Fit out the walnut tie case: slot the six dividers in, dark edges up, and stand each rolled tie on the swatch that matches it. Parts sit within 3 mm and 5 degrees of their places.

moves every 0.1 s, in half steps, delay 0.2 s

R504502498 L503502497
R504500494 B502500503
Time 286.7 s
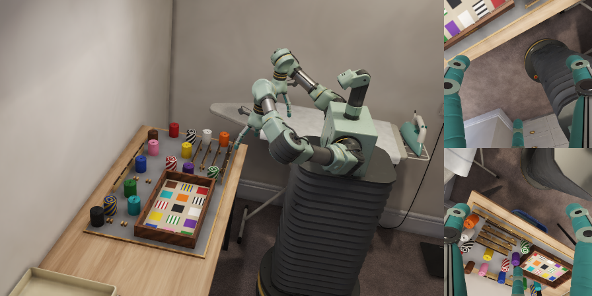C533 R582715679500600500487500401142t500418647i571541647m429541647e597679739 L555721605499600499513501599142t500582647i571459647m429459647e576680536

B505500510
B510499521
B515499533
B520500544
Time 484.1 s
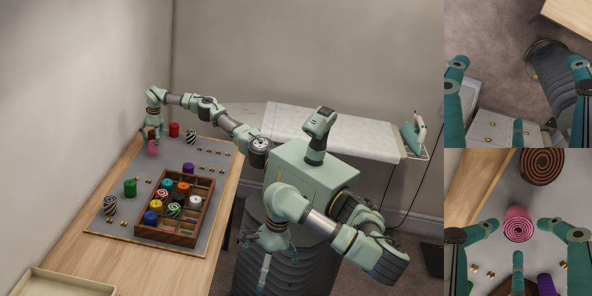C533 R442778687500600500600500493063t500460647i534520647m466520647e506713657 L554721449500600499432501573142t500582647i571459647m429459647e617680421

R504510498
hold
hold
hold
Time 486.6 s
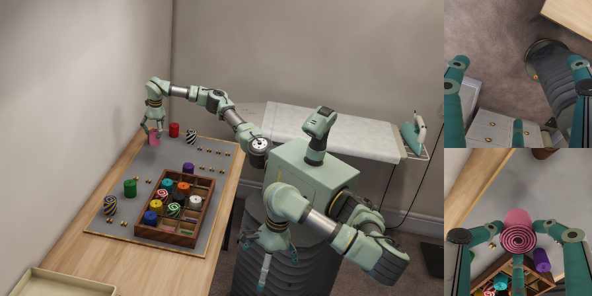C533 R446759670500600501600500506048t500468647i528516647m472516646e516706663 L554721449500600499432501573142t500582647i571459647m429459647e617680421

R538494362498470501500e503508503
R538492362497470499500e492508497
R538492362497470499500e481510491
R536490362499470498500e469514486
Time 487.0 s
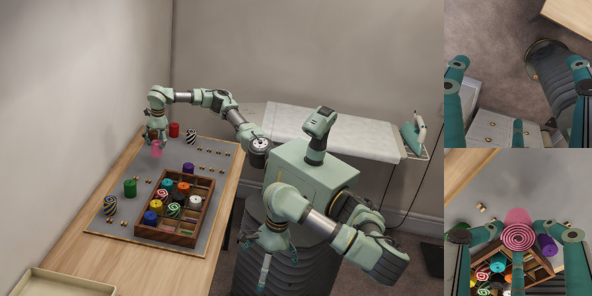C533 R452758647499600501597501523048t500468646i528516647m472516646e520706665 L554721449500600499432501573142t500582647i571459647m429459647e617680421

R536492362500470500500
R537494364500470500500
R537494364498470501500
R538492363497470499500
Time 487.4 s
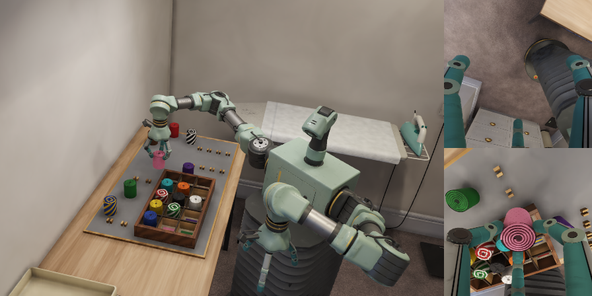C533 R457757624500600501592500540048t500468646i528516647m472516646e516708663 L554721449500600499432501573142t500582647i571459647m429459647e616680421

R538492363499470498500
R538492363499472498500
R537492364500472500500
R537492364498470501500
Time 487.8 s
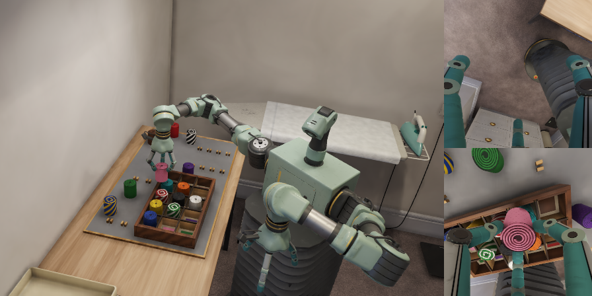C533 R463757601500600501583500555048t500468646i528516647m472516646e506710657 L554721449500600499432501573142t500582647i571459647m429459647e617680421

R537492364498470501500
R537492364497470499500
R537494364499472498500e415524383 Le500500500
R536496369500472500500
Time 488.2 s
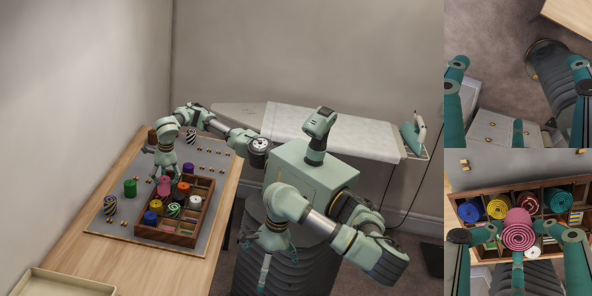C533 R469756578500600500573500569048t500468646i528516647m472516646e492714644 L554721449500600499432501573142t500582647i571459647m429459647e616680421

R532502384500474500500
R527512402500478500500
R521526431500484500500
R515538456498490501500
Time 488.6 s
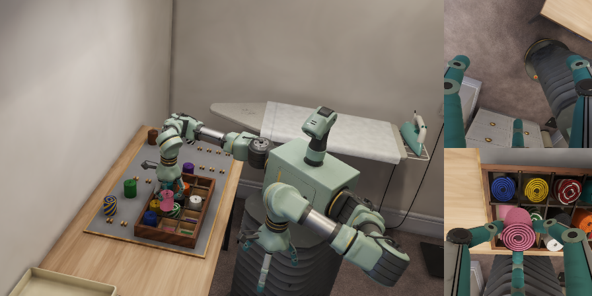C533 R474756556500600500561500579048t500468646i528516647m472516646e479718625 L554721448500600499432501573142t500582647i571459647m429459647e617680421

R508542479
R505540491
R504528498
R503516501
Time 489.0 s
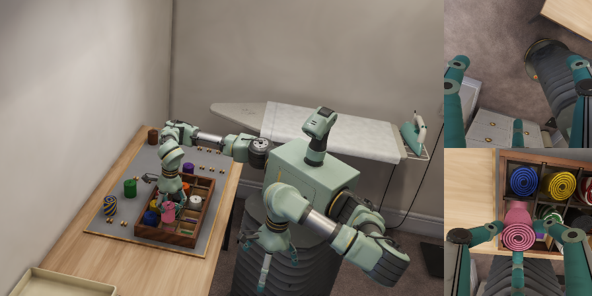C533 R476763548500600500556500583048t500468646i528516647m472516646e475722616 L554721449500600499432501573142t500582647i571459647m429459647e617680421

hold
hold
hold
hold
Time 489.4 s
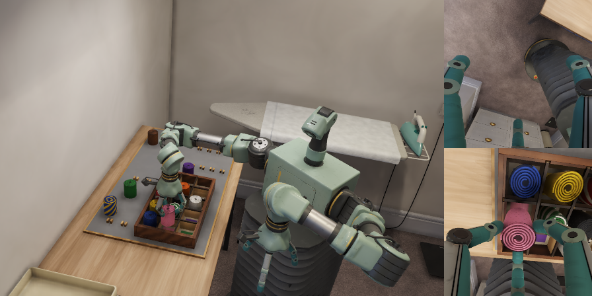C533 R476766548500600500556500583048t500468646i528516647m472516646e475724617 L554721449500600499432501573142t500582647i571459647m429459647e617680421

hold
hold
R503498503
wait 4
R502498499
R502500499
R504506500502500499500
R504514500
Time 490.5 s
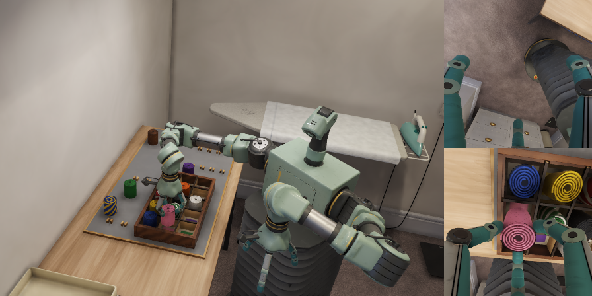C533 R476766549500600500556500583048t500468646i528516647m472516646e475724617 L554721449500600499432501573142t500582647i571459647m429459647e617680421

R504524500
R503534501
R503540501
R503544501
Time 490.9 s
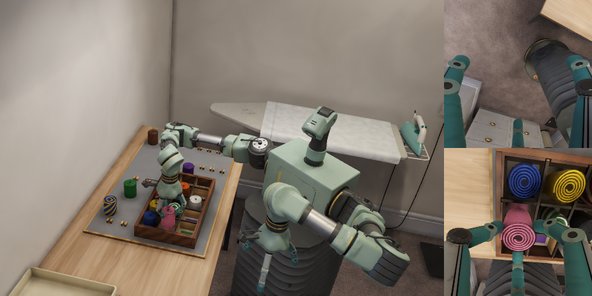C533 R476769549500600500556499583048t500468646i528516647m472516646e475725617 L554721449500600499432501573142t500582647i571459647m429459647e617680421

R503542501
R503536501
R503524501
R503514501
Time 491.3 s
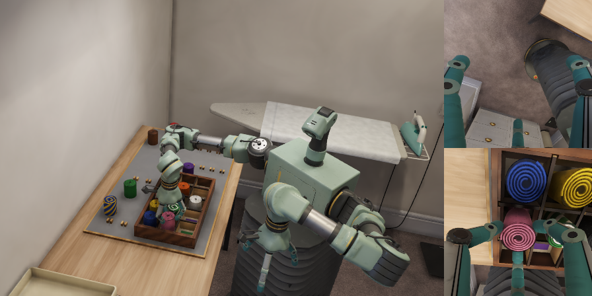C533 R476776549500600501556499583048t500468646i528516647m472516646e476728618 L554721449500600499432501573142t500582647i571459647m429459647e617680421

hold
hold
hold
hold
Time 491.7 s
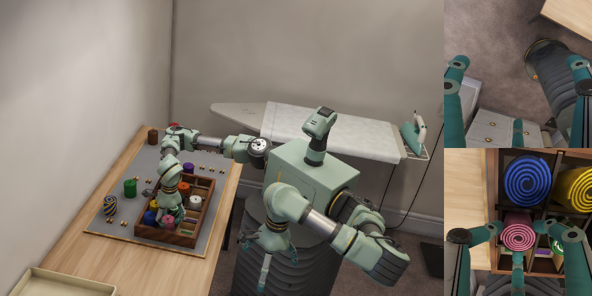C533 R476780549500600500556499583048t500468646i528516647m472516646e477730618 L554721449500600499432501573142t500582647i571459647m429459647e617680421

R502500499t500505499i493497498m506497498
Rt500499500i500500501m501500500
Rt500498500i501501500m499501500
R503496501t500497500i502501500m498501500
R503488501t500496500i503501499m497502500
R503474501t500495500i505503500m495503500
R496458502t500495500i504502500
R487448506500502500500t500497500
